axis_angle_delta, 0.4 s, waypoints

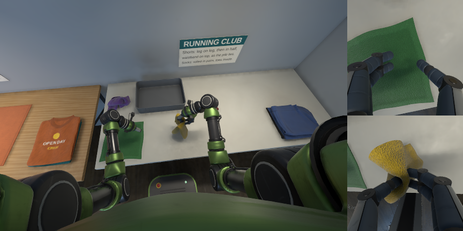R 468 -116 974, 1 20 -98, -6 -98 -20, 5, tips 0 -12 143, 12 11 144, -12 10 144. L 490 221 898, 26 0 -97, -42 -90 -11, 42, tips 0 30 145, 12 -29 147, -12 -29 146. Base. Camera 99 -7 1740, 48 -5 -87, -11 -99 0

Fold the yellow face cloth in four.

right position: 0.3 -2.8 -2.0; rotation: 0.47 -0.08 -0.88 13.8; gripper: 0.0; thumb: 0.0 2.6 -1.5; index: 0.0 -1.9 -0.9; middle: 0.0 -1.9 -0.9
left position: 0.0 0.0 0.0; gripper: 4.2; thumb: 0.0 0.0 0.1; index: 0.0 0.1 -0.1; middle: 0.0 0.0 0.0
base: 0.0 0.0 0.0
